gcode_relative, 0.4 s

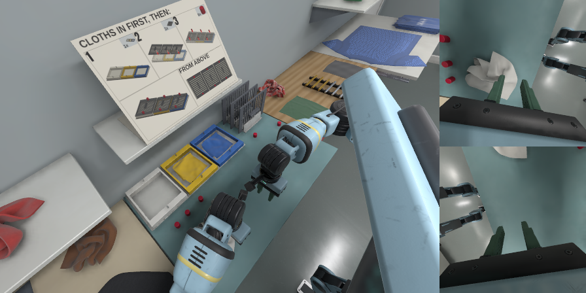R 438 -61 140, 0 5 -100, 100 0 0, 37. L 435 124 140, 1 -4 -100, -100 -1 -1, 34. Base. Camera 283 256 821, 50 -42 -76, -72 -69 -9

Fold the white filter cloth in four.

T1 G91 G1 X0.0 Y0.0 Z0.0 A0.0 B0.0 C0.0 S37.7
M100 (base) 2.7 0.0 0.0
